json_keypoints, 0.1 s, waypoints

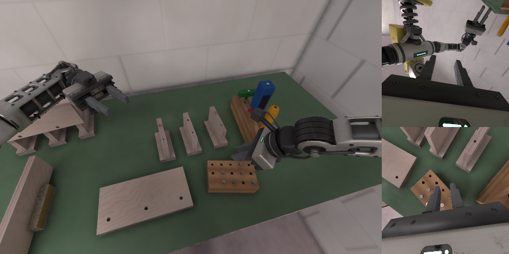R 374 -141 107, 30 47 -83, 85 -53 1, 22. L 410 185 271, -58 -82 0, 82 -58 0, 42. Base. Head 0 50. Camera 117 0 536, 64 1 -77, 1 -100 0
{"right": {"points": [338.4, -197.3, 206.9, 356.4, -129.9, 107.0, 392.1, -152.0, 107.4]}, "left": {"points": [479.0, 282.7, 270.4, 435.4, 166.6, 270.7, 384.4, 202.5, 270.6]}, "base": [0.0, 0.0, 0.000], "head": [0.008, 0.872]}

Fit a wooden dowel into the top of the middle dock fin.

{"right": {"points": [329.0, -214.6, 192.9, 349.4, -145.6, 94.7, 384.6, -168.5, 94.8]}, "left": {"points": [479.7, 282.5, 271.0, 435.7, 166.8, 270.1, 385.4, 202.2, 269.6]}, "base": [-0.1, 0.0, 0.000], "head": [0.026, 0.871]}
